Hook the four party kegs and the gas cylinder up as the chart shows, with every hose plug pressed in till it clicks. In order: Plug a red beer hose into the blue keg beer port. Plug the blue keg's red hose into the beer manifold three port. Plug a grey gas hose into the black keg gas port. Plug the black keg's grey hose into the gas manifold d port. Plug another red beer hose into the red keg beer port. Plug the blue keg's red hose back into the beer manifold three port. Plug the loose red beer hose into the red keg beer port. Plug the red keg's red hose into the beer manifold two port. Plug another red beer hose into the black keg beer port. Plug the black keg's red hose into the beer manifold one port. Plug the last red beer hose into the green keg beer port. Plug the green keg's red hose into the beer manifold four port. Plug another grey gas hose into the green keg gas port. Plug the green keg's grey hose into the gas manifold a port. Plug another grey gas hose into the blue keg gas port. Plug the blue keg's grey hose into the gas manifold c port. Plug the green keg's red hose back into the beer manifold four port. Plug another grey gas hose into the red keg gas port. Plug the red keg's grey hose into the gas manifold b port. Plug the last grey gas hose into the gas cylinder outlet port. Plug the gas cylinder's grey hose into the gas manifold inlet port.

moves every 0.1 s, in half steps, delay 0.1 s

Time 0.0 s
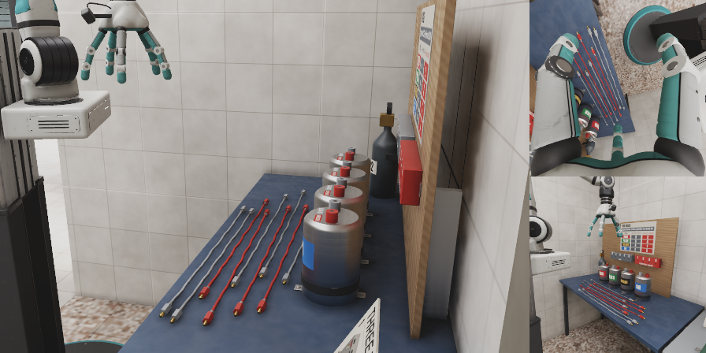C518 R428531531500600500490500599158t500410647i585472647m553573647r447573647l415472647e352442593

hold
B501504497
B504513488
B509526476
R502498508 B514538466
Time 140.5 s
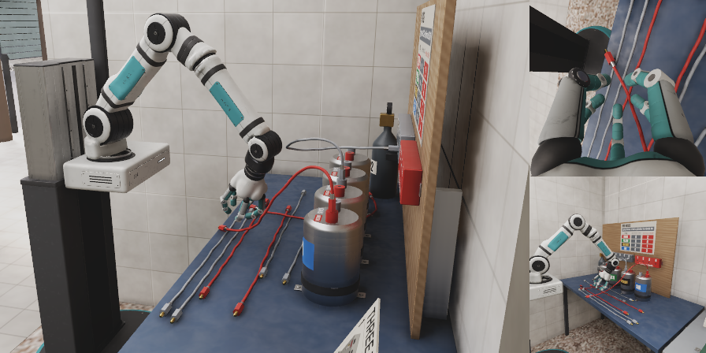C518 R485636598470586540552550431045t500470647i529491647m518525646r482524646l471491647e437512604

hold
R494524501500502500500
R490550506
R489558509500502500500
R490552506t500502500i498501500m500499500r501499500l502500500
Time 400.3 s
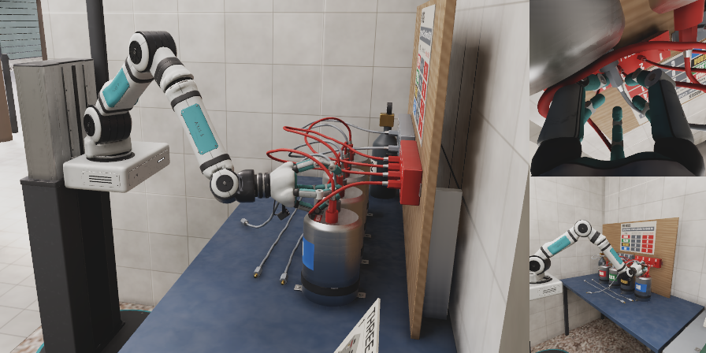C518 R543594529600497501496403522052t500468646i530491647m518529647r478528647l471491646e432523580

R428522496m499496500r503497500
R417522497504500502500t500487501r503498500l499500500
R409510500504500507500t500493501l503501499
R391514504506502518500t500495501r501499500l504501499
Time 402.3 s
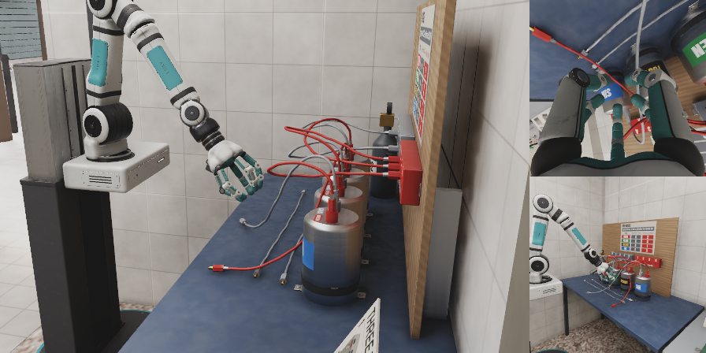C518 R493614575555579472577439481045t500470647i530491646m518525646r482524647l470491647e395491623

R502528571529522534500
R503526565533520532500
R504524562537520532500
R505524560540520532500
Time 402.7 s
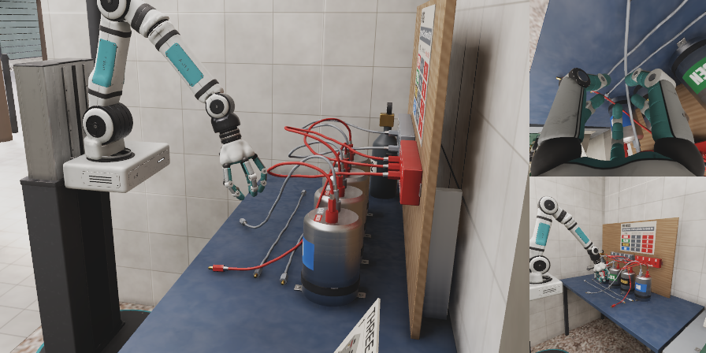C518 R492620591528595484584468457045t500470647i530491646m518525646r482524647l470491647e402492624

R505522555542520531500
R503522549542520529500
R503522545544520528500
R504524542544518528500
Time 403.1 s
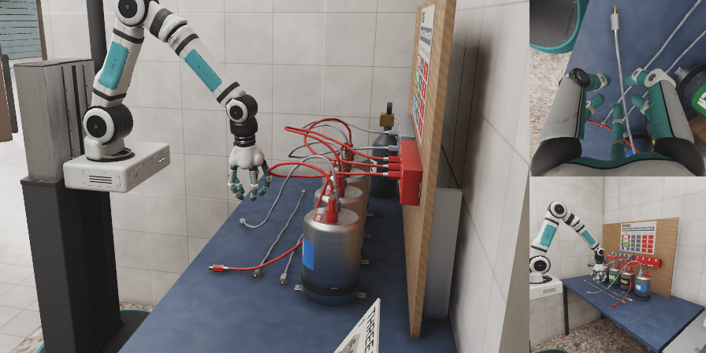C518 R493625605505599512580503440045t500470647i530491646m518525646r482524647l470491647e414495620

R504528539544518528500
R503534533540516525500
R505538525534512519500
R505534516525510515500
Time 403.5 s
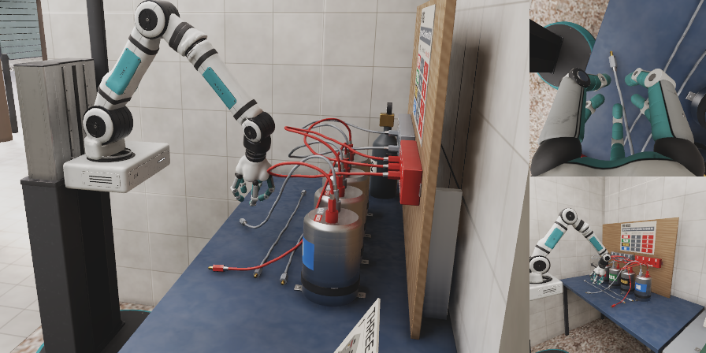C518 R493632615489590542568538437045t500470647i530491646m518525646r482524647l470491647e429503614

R501524506515506510500
R500514500507502505500
R499504498503502501500
hold
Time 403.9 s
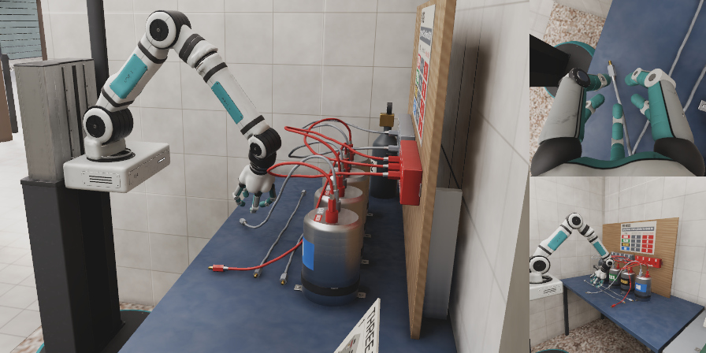C518 R494636617485584552563549439045t500470647i530491646m518525646r482524647l470491647e437510610

hold
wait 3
R496500498
hold
R499500498
